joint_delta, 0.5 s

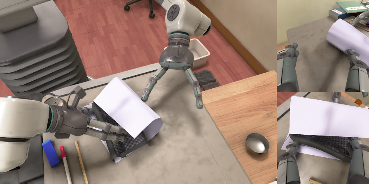R joints 80 27 -87 82 -78 50 -159, 556 95 61, -2 66 -75, 93 29 22, 126, tips 0 -75 145, 12 74 147, -12 74 146. L joints 11 48 -3 102 -95 48 -140, 613 276 92, 62 -57 -53, -71 -69 -9, 126, tips 0 75 145, 12 -74 147, -12 -74 147. Torso joints 185. Camera 875 51 571, -55 27 -79, 51 86 -7

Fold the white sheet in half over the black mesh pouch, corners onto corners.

R502497500494507514496500t500504502i500501500m500500501 L500500500501500500501500t500501500m500501501
